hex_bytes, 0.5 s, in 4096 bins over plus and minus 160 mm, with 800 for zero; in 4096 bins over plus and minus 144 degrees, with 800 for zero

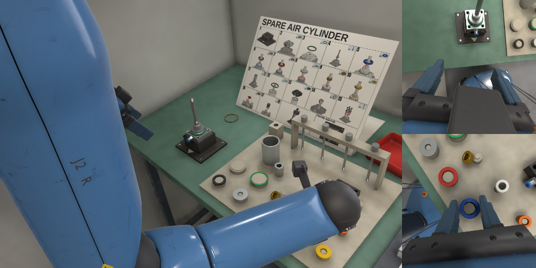R 103 596 410, -15 87 48, 96 0 29, 40. L -236 476 678, 45 86 23, 45 0 -89, 94. Base. Camera 1431, -10 61 78, 99 15 0

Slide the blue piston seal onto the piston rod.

8887F6766800800800AD9800800800800800800000800800800
